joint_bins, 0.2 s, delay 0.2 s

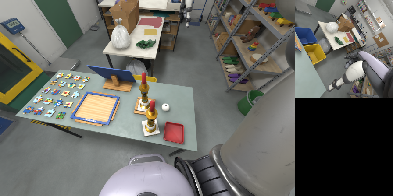R joints 157 14 12 63 -21 -59 5, 588 -195 514, 0 0 -100, 100 0 0, 68, tips 13 -10 103, 15 89 104, 3 52 94, -10 60 99. Torso joints 820. Base. Head -5 57. Camera 121 -8 680, 55 -5 -84, -9 -100 0

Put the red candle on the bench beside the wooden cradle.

128 128 128 128 128 128 128 191 128 128 128 128 128 128 128 128 126 128 128 128 128 128 128 128 128 128
